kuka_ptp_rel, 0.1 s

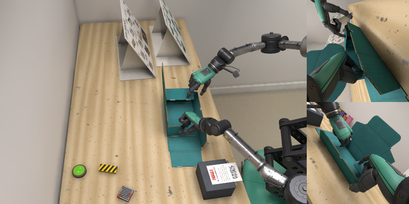R joints 69 39 -60 99 58 -48 8, 607 -30 73, 22 19 -96, 67 68 29, 49, tips 15 5 125, 15 94 124, 6 43 74, -10 40 66, -21 39 59. L joints 67 53 -65 100 54 -35 -34, 644 166 39, 65 17 -74, -31 95 -6, 0, tips 16 -37 124, 17 -49 125, 6 -45 62, -10 -43 56, -22 -41 51. Torso joints 186. Base. Camera 607 916 1001, 14 -67 -73, -97 -23 2

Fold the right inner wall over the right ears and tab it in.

R: PTP_REL {A1 0.21, A2 0.09, A3 -0.05, A4 -1.08, A5 2.82, A6 0.91, A7 -3.97}
R: GRIP(45.9)
R: SET_index({index_x -0.1, index_y -1.3, index_z 0.2})
